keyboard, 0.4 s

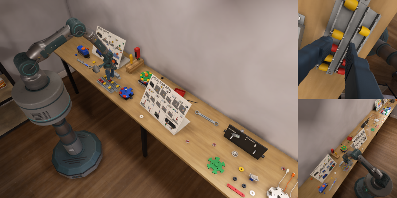R -386 1334 1375, -9 98 -15, -56 -17 -81, 30. Base. Camera 2235, -1 77 64, 100 1 0

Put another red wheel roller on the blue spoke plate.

> a16 f29 w22 e6
